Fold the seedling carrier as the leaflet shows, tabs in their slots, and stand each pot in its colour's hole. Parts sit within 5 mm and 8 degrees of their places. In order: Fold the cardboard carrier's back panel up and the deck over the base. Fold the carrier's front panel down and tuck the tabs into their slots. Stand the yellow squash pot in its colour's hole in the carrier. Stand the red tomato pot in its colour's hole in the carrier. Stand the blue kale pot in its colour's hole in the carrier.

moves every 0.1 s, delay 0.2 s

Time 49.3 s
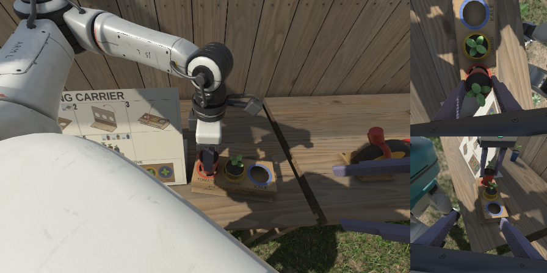C548 R567575279432567529539500592100e624534185 L504598313500600500494500400057e434520339 E536549

L500515500500500500521
L500508500
L500504500
hold
hold
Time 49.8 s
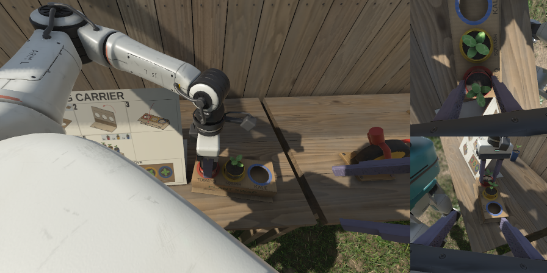C548 R567575279432567529539500592100e624534185 L504606313500600500494500400057e435524339 E536549

hold
L500498500
L500487500
L500474500
L500461500e496481495
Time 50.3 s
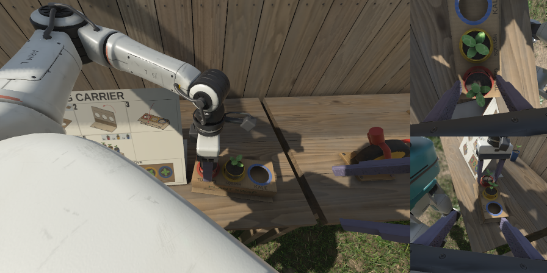C548 R567575279432567529539500592100e624534185 L504604313500600500494500400078e435523339 E536549

L499454502e495479494
L497456508500496500500e490484494
L494465517500490500500e488490494
L489477529500483501500e482496494
L485485540500477501503e479502494
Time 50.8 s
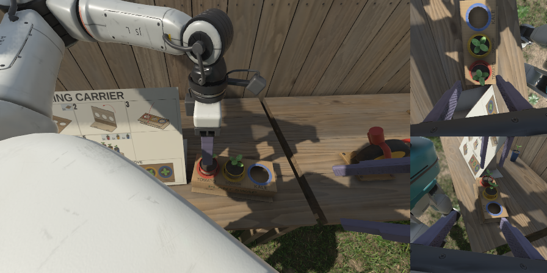C548 R567574279432567529539500592100e624534185 L503582317501600500501500400078e430514336 E536549

L482489547500474500500e479504493
L481490549500472500504e482504494
L481490550500472500500e487503495
L481490550501472501500
L480491549501472501500
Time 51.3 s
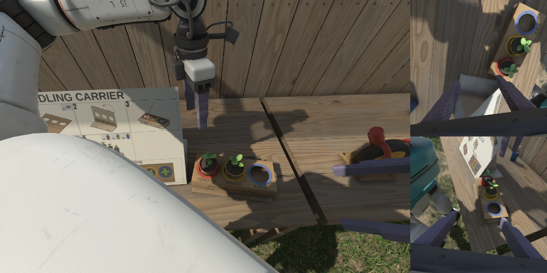C548 R567574279432567529539500592100e624534185 L494575342501600499548499412082e419516333 E536549

L480492548501471500503
L475495547501470500500
L471499545501469501500
L466504540501468501500e493501497
L462509535501467500500
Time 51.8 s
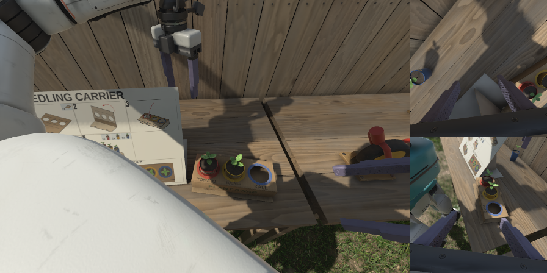C548 R567574279432567529539500592100e624534185 L481571368500600499588500453085e417518332 E536549

L459513531501467500500
L457516527500468500500
L456517526501469501500
L456518525501469501500
L457517524501469500500
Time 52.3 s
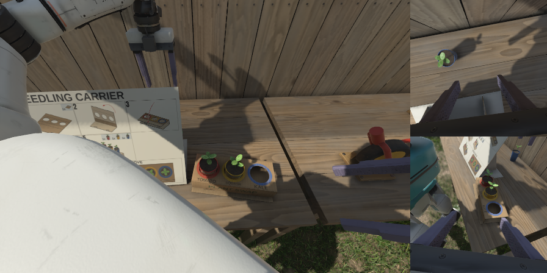C548 R567574279432567529539500592100e624534185 L458578385500600499599500513085e410522329 E536549

L459516522500471500500
L468512518500477501500
L478509513501484501500
L489504507501492500500
hold
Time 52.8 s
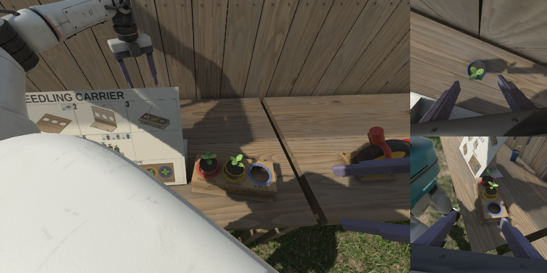C548 R567574279432567529539500592100e624534185 L439586396500600500581500558085e408525328 E536549

hold
hold
hold
hold
L500500500500494500500
L500500500500486500500e501496501
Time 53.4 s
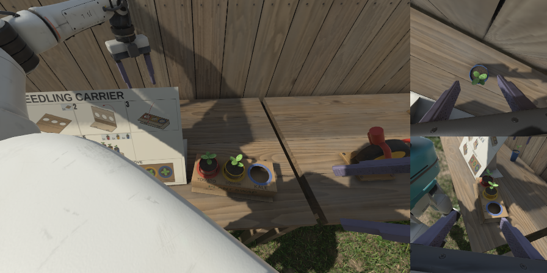C548 R567574279432567529539500592100e624534185 L438586397500600500580500560085e407526328 E536549

L500500500500480500500
L501500500500476500500
L501501499500476500500
L501501499500480500500
L500507499500486500500
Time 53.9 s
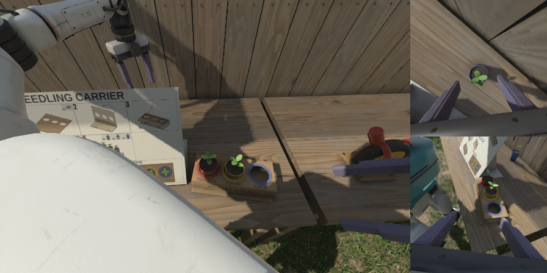C548 R567574279432567529539500592100e624534185 L438587397500600500556500583085e407525328 E536549

L500516500500492500500
L500526500500496500500
L500532500
L500530500
L500524500
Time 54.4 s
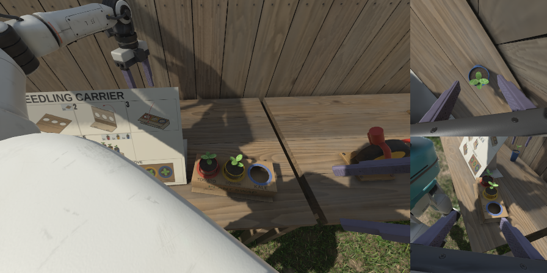C548 R567574279432567529539500592100e624534185 L438595397500600500539500592085e407528328 E536549

L500518500
L500514500500500500470
L500508500
hold
hold
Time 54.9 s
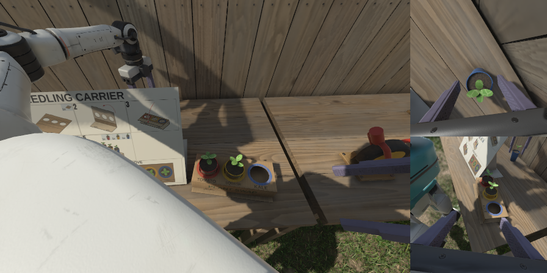C548 R567574279432567529539500592100e624534185 L438606396500600500539500592085e407530329 E536549

hold
hold
L500498500
L500487500
L501474500
L503462498500502500500
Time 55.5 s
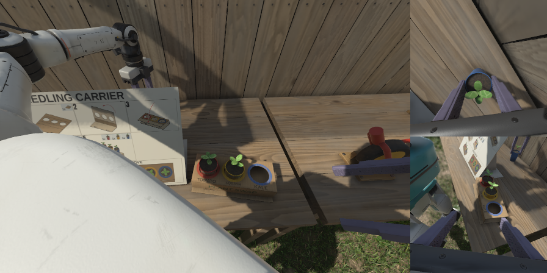C548 R567574279432567529539500592100e624534185 L438606396500600500539500592057e407530328 E536549

L507457494500506500500e499487498
L517463486500513500500
L527473478500519500500
L534481472500524500500
L538484468500528500500
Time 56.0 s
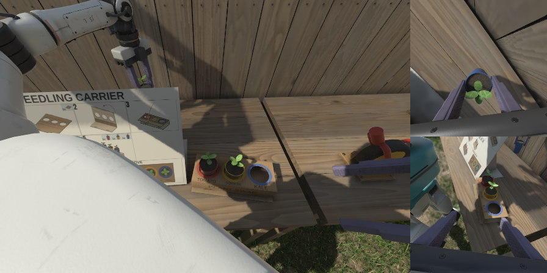C548 R567575279432567529539500592100e624534185 L444586392500600500552500585057e405525327 E536549

L540485466499529500500
L540484467499529500500
L540484467499529500500e509489504
L540484467499529500500
L541484467499529500500
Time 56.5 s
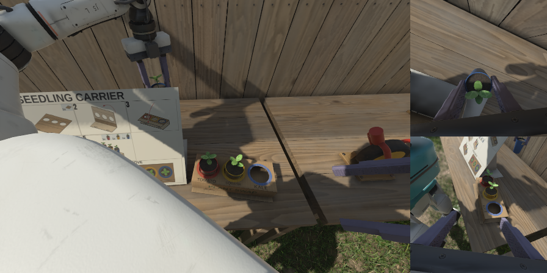C548 R567575279432567529539500592100e624534185 L464577374500600501588500547057e407522328 E536549

L541485467499529500500
L540485467500529499500
L540485467499529499500e522485507
L540485467499529500500e526482507
L540484467500529500500
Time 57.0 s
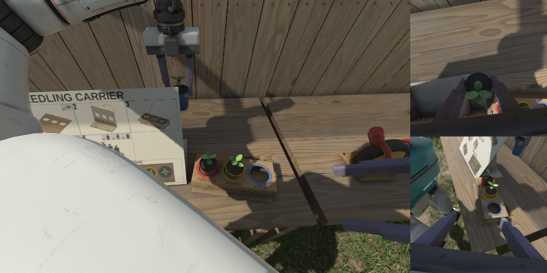C548 R567574279432567529539500592100e624534185 L486569356500600501600500493057e418515332 E536549

L540484467500529499500
L539485467499528499500
L540485467499528500500
L540486467500529500500e539484501
L540493467500529500500e539487499
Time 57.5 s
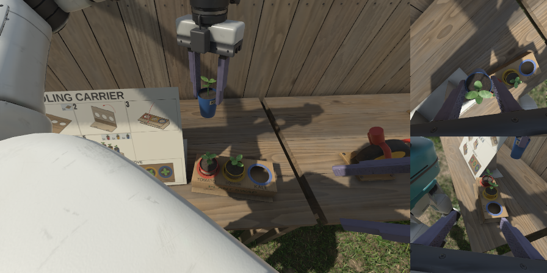C548 R567574279432567529539500592100e624534185 L508560337500600500581500441057e437507335 E536549

L540501467500529499500e540494499
L537515470499527499500e538503501
L534528473499524500500e535508501
L528538477500520500500
L524543481500517499500
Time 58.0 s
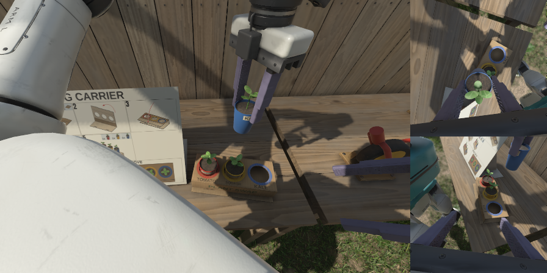C548 R567574279432567529539500592100e624534185 L530562319500600500538500408057e459505335 E536549

L521544483500515499500
L518543484500514499500
L514534488500511499500
L510523492500507500500
L505512496500503500500
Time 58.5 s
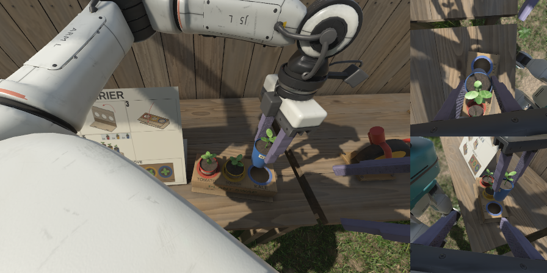C548 R567574279432567529539500592100e624534185 L542585309500600500508500400057e473515335 E536549

hold
hold
hold
hold
hold
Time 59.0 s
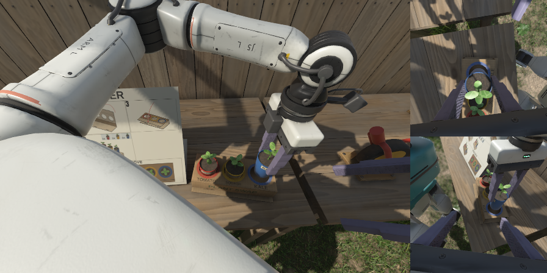C548 R567574279432567529539500592100e624534185 L544590307500600500504500400057e475517335 E536549

L500511500e502502500
L500523500e503508501
L500528500e502512502
L500527500
L500521500
L500515500500500500521
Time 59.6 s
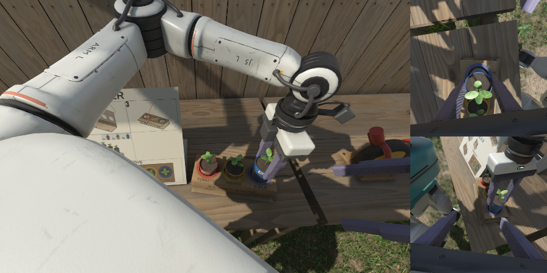C548 R567574279432567529539500592100e624534185 L544600307500600500504500400057e476521336 E536549

L500509500
L500504500
L500501500
hold
hold
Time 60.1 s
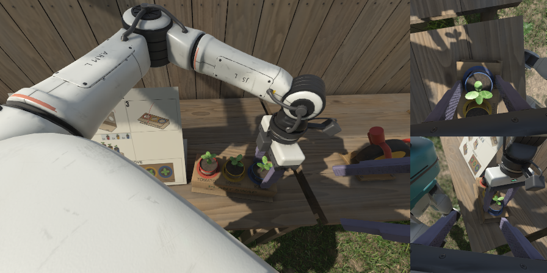C548 R567574279432567529539500592100e624534185 L544606307500600500504500400078e476524336 E536549

L500498500
L500489500
L500477500
L500465500
L500456500500500500506
L500453500e495476496
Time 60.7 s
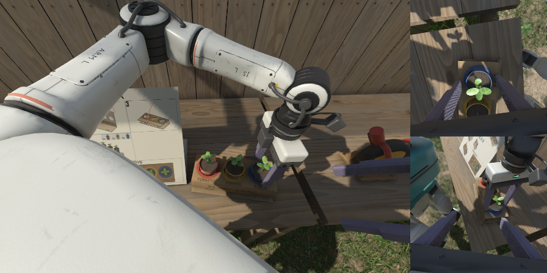C548 R567574279432567529539500592100e624534185 L544599307500600500504500400078e475519336 E536549

L500456500500500500522e496477495
L500465500e498483495
L500476500e499488496
L500488500e500494498
L500496500
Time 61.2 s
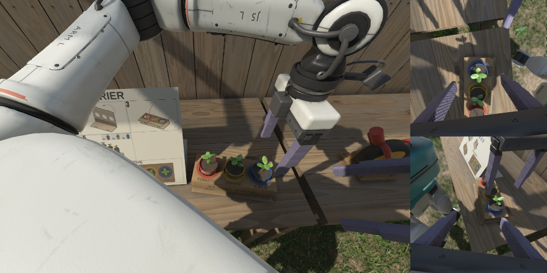C548 R567574279432567529539500592100e624534185 L544576307500600500504500400100e473509333 E536549

hold
hold
hold
hold
hold
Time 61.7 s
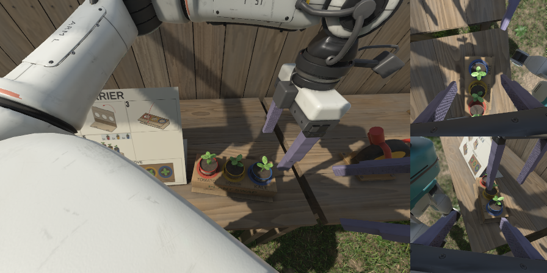C548 R567574279432567529539500592100e624534185 L544574307500600500504500400100e473509333 E536549

hold
hold
hold
hold
hold
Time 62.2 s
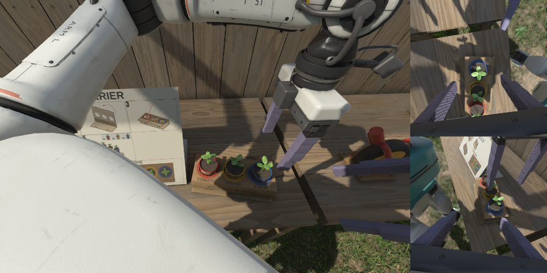C548 R567574279432567529539500592100e624534185 L544574307500600500504500400100e473509333 E536549

done
